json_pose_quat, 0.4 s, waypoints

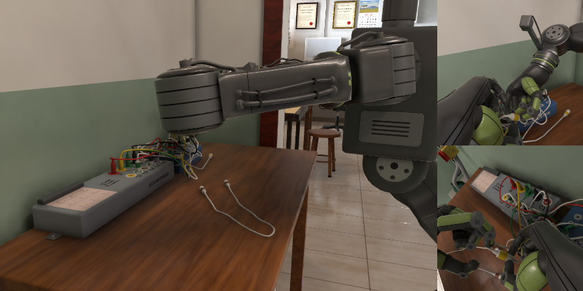R 486 -8 130, -74 43 -52, 66 59 -46, 1, tips 18 35 106, 20 56 108, 6 45 62, -10 43 56, -22 41 51. L 476 7 169, 27 -58 -77, -92 6 -38, 22, tips 17 -21 107, 17 -73 108, 6 -43 74, -10 -40 66, -21 -39 59. Base. Camera 33 881 333, 40 -89 -23, -91 -41 1
{"right": {"position": [0.486, -0.008, 0.130], "rotation": [0.491, -0.451, -0.745, 0.011], "gripper": 0.001, "thumb": [0.018, 0.035, 0.106], "index": [0.020, 0.056, 0.108], "middle": [0.006, 0.045, 0.062], "ring": [-0.010, 0.043, 0.056], "little": [-0.022, 0.041, 0.051]}, "left": {"position": [0.476, 0.007, 0.169], "rotation": [0.084, 0.598, -0.725, 0.331], "gripper": 0.022, "thumb": [0.017, -0.021, 0.107], "index": [0.017, -0.073, 0.108], "middle": [0.006, -0.043, 0.074], "ring": [-0.010, -0.040, 0.066], "little": [-0.021, -0.039, 0.059]}, "base": [0.000, 0.000, 0.000]}

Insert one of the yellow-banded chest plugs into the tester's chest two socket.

{"right": {"position": [0.486, -0.007, 0.131], "rotation": [0.497, -0.441, -0.747, 0.017], "gripper": 0.000, "thumb": [0.019, 0.042, 0.102], "index": [0.021, 0.048, 0.103], "middle": [0.007, 0.044, 0.063], "little": [-0.021, 0.041, 0.051]}, "left": {"position": [0.476, 0.002, 0.168], "rotation": [0.083, 0.601, -0.722, 0.333], "gripper": 0.020, "thumb": [0.017, -0.024, 0.107], "index": [0.017, -0.070, 0.108], "little": [-0.021, -0.038, 0.059]}}
